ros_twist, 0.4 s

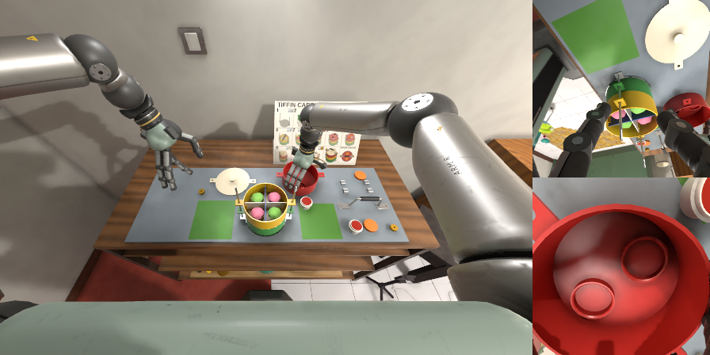R 637 -152 64, -5 3 -100, -82 58 6, 126, tips 0 -90 135, 23 82 141, 0 85 139, -23 82 141. L 509 237 282, -10 -36 -93, 90 -42 6, 45, tips 0 44 145, 23 -92 137, 0 -18 157, -23 -92 137. Base. Head 0 52. Camera 131 1 700, 61 0 -79, 0 -100 0

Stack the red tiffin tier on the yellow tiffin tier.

right_twist: {linear: {x: -0.004, y: 0.004, z: 0.069}, angular: {x: 0.00, y: 0.00, z: 0.00}}
right_gripper: {position: 0.126}
right_thumb: {thumb_x: 0.000, thumb_y: 0.000, thumb_z: 0.000}
right_index: {index_x: 0.000, index_y: 0.000, index_z: 0.000}
right_middle: {middle_x: 0.000, middle_y: 0.000, middle_z: 0.000}
right_ring: {ring_x: 0.000, ring_y: 0.000, ring_z: 0.000}
left_twist: {linear: {x: 0.000, y: 0.000, z: 0.000}, angular: {x: 0.00, y: 0.00, z: 0.00}}
left_gripper: {position: 0.045}
left_thumb: {thumb_x: 0.000, thumb_y: 0.000, thumb_z: 0.000}
left_index: {index_x: 0.000, index_y: 0.000, index_z: 0.000}
left_middle: {middle_x: 0.000, middle_y: 0.000, middle_z: 0.000}
left_ring: {ring_x: 0.000, ring_y: 0.000, ring_z: 0.000}
cmd_vel: {linear: {x: 0.000, y: 0.000}, angular: {z: 0.000}}
head: {pan: 0.00, tilt: 0.00}
